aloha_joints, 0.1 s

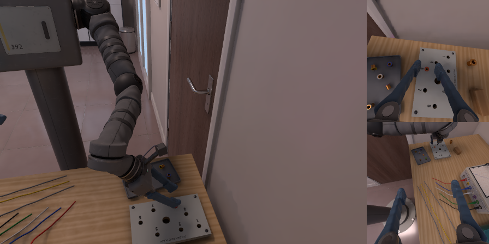R joints 49 50 -40 122 -117 82 -46, 491 -96 256, 23 70 -68, 97 -22 10, 124. L joints 58 12 -45 50 137 128 51, 703 341 76, 11 64 -76, 98 -18 -1, 38. Camera 1109 176 668, -74 33 -59, 37 93 6
[1.018, 0.203, -0.777, 0.865, 2.385, 2.227, 0.891, 0.31, 0.848, 0.873, -0.704, 2.125, -2.036, 1.435, -0.800, 1.00]

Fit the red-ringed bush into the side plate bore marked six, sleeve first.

[1.099, 0.231, -0.891, 0.956, 2.367, 2.451, 0.782, 0.57, 0.849, 0.873, -0.705, 2.125, -2.037, 1.436, -0.799, 1.00]
